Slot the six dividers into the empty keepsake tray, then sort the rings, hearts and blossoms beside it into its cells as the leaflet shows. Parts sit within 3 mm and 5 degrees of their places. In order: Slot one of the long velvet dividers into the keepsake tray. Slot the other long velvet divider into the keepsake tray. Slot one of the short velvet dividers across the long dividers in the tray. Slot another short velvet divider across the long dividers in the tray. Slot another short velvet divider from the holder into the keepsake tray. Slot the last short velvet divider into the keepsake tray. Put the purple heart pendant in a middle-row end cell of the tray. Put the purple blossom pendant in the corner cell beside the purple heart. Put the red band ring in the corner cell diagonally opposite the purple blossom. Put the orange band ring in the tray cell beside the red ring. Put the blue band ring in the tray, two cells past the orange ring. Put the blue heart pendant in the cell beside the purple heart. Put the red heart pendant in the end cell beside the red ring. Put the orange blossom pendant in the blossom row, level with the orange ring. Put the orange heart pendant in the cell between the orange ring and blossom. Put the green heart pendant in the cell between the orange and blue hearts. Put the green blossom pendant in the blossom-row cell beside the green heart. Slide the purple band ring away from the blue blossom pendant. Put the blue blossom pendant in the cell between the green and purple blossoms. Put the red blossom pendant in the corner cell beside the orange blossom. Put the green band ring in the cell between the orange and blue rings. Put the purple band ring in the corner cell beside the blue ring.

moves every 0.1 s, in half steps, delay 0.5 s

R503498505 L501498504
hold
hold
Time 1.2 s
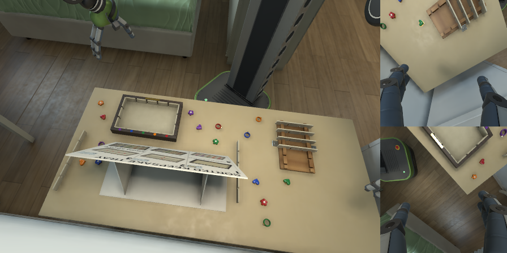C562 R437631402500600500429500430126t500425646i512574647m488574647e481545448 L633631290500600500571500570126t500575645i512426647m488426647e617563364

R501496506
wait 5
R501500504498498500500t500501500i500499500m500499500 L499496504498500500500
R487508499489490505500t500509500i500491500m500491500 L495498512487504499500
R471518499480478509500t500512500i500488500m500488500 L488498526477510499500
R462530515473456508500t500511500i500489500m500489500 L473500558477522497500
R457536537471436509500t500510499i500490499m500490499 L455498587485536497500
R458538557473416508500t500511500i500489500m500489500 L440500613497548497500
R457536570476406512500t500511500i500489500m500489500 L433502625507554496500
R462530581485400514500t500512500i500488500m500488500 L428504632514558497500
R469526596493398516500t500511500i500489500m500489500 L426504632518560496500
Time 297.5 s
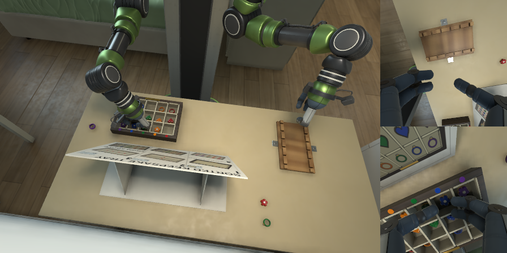C562 R453675346491600504411490544024t500480628i512522631m488521631e452613436 L592641338500600500460500408035t500526629i512475631m488475631e548614417

R452414513498526499500 L469470472501560494500
R415406524497544497500 L460480460498582484500
R385410533497562495500 L452490454496594472500
R363420538497572495500 L450496452488598466500
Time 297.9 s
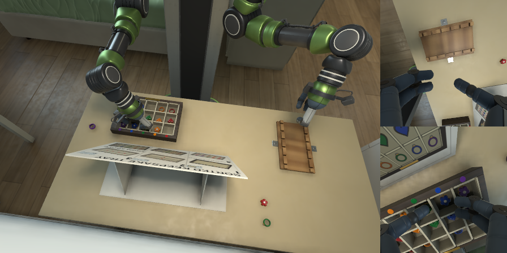C562 R453675346491600505411490544042t500467630i512526630m488526631e452613436 L592641338500600500459500409035t500526629i512475631m488475631e548614417

R353428541495578495500 L448498453483600463500
R355434540495576497500 L450500454476600467500
R364438540494572499500 L451502456470600470500
R387448533496562499500 L453504456467598473500
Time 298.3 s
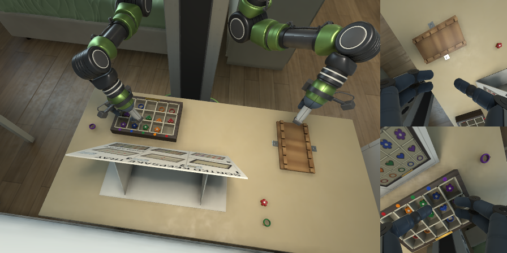C562 R446662348493600504417492555037t500472630i512526630m488526631e455612438 L587636334504600500432503426035t500526629i512475631m488475631e553615412

R414462527496546501500 L454502455465598475500
R444476517498530500500 L454502455469594472500
L457504457473590465500
L460508454478586458500
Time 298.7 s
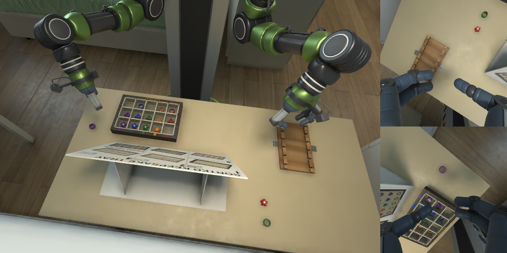C562 R422648354499600503449497586036t500472630i512526630m488526631e465612434 L579635324522596482404517478035t500526629i512475631m488475631e556615411

R498498500 L466512453483582455500
R500498500500500502500 L472516449489580453500
L479522447493576452500
L487528444499576451500
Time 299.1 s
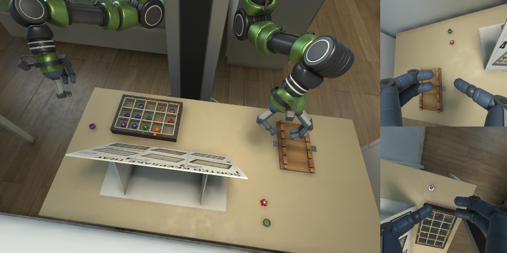C562 R405641359501600500478501598036t500472630i512526630m488526631e465614427 L570636315517586451411534530035t500526629i512475631m488475631e556615414

L494536442505574450500
L504542439511574450500
L512550436520574452500
L519562432528580461500
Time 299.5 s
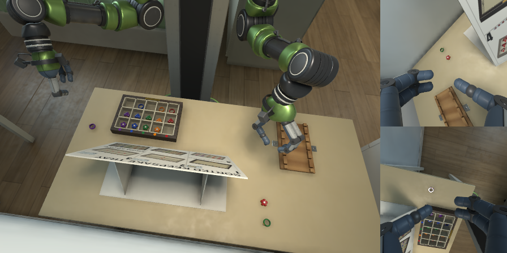C562 R404640359500600500481500598036t500472630i512526630m488526631e464614426 L564637306508576435449559562034t500526629i512475631m488475631e558615411

L526576428535590475500
L529600430540590486500
L527624438544580487500
L516624455549558482500
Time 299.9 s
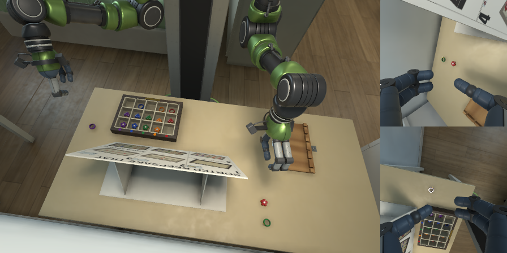C562 R404640359500600500481500598036t500472630i512526630m488526631e464614426 L562644296501575434501566575034t500526629i512475631m488475631e559616401

L506600474556532475500
L497562488555514471500
L497532497547504472500
L497512503532502480500
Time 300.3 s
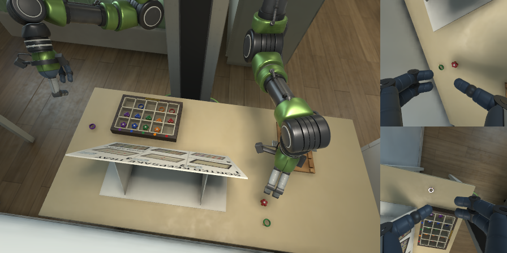C562 R404640359500600500481500598036t500472630i512526630m488526631e464614426 L566658283485587454552547571034t500526629i512475631m488475631e561613381

L499502502516500490500
hold
hold
hold
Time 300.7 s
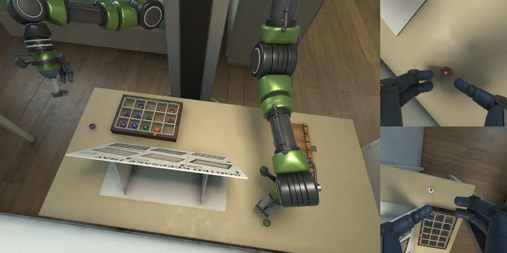C562 R404640359500600500481500598036t500472630i512526630m488526631e464614426 L568677277489599488574516565034t500526629i512475631m488475631e560604357

hold
hold
hold
hold
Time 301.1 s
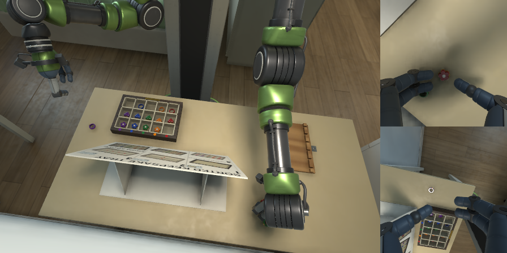C562 R404640359500600500481500598036t500472630i512526630m488526631e465614426 L568679277497600503575500566034t500526629i512475631m488475631e558597347

hold
hold
L503498503
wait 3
L500508502t500496500i500504500m500504500
L500516502502498500500t500495500i500505500m500505500
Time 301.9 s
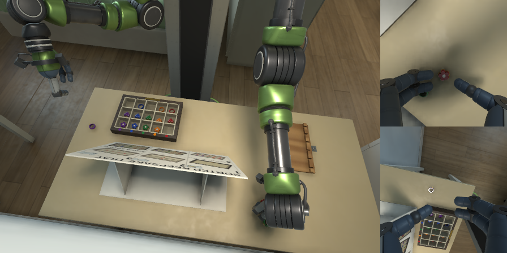C562 R404640359500600500481500598036t500472630i512526630m488526631e464614426 L568679277497600503575500566034t500526629i512475631m488475631e558597347

L500520502t500495500i500505500m500505500
L500518502t500495500i500505500m500505500
L500512502t500495500i500505500m500505500
L500508502t500495500i500505500m500505500
Lt500495500i500505500m500505500
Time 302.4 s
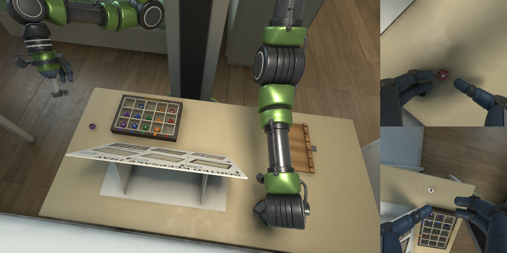C562 R404640359500600500481500598036t500472630i512526630m488526631e464614426 L568679277497600503575500566033t500526629i512475631m488476631e558597347

Lt500495500i500505500m500505500
Lt500495500i500505500m500505500
Lt500499500i500501500m500501500
Lt500498498i500502498m500502498
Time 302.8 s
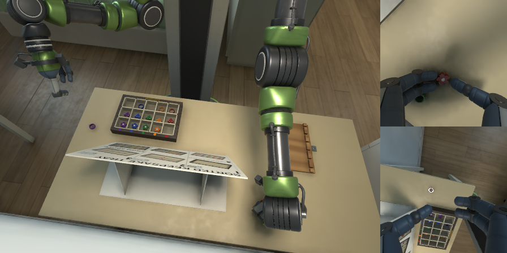C562 R404640359500600500481500598036t500472630i512526630m488526631e464614426 L568683277497600504575500566021t500519629i512482631m488482631e558595344

Lt500496497i500503497m500503497
Lm500503498
Li500504498
hold
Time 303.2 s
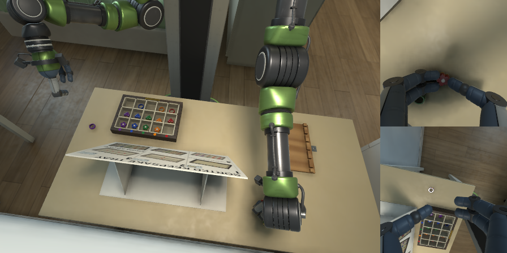C562 R404640359500600500481500598036t500472630i512526630m488526631e465614426 L568683277497600503575500566013t500515630i512485632m488486631e558595344

hold
L500492502
L503482503
L508462508500502500500
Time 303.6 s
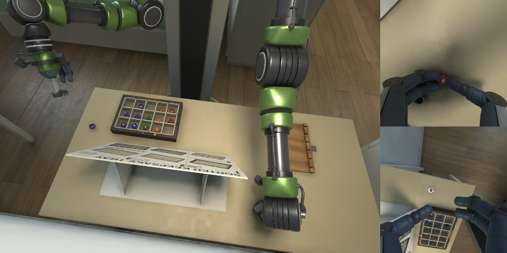C562 R404640359500600500481500598036t500472630i512526630m488526631e464614426 L568683277497600504575500566012t500515629i512485631m488486631e558595344

L519446520500504500500
L544440545498512499500
L567448575495524497500
L565462600493550497500
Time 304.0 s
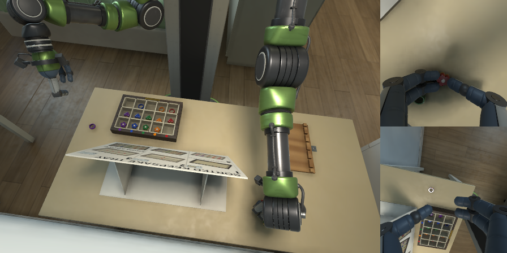C562 R404640359500600500481500598036t500472630i512526630m488526631e464614426 L568683277497600504575500566012t500515629i512485631m488486631e558595344

L545474611495576497500
L511482608497596497500
R499500502 L488488595499604496500
L468492584500608498500
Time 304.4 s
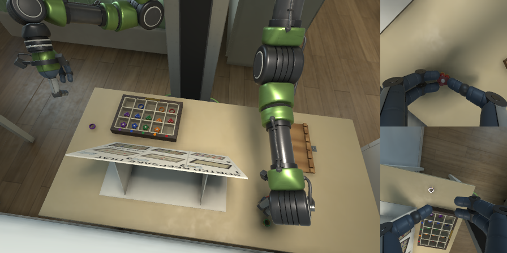C562 R404640359500600500481500598036t500472630i512526630m488526631e465614426 L571675280498600503577500564012t500515629i512485631m488486631e559601352

L460496575500608498500
L456496574500608500500
L453496573500606500500
L452496573498606500500
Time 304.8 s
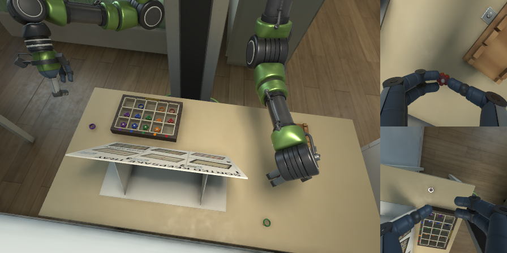C562 R404640359500600500481500598036t500472630i512526630m488526631e464614426 L580670296499600500593501537012t500515629i512485631m488486631e560613379

L447496572499606502500
L433496573500606502500
L414496572500602502500
L385498562502588501500
